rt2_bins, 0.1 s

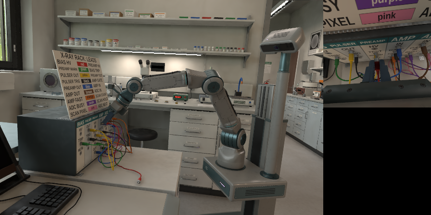R 743 8 203, 56 -22 -80, -36 -93 0, 11. Base. Camera 711 1079 439, -21 -97 -15, -98 21 6

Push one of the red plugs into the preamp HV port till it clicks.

0 130 128 124 128 128 128 255 128 128 128
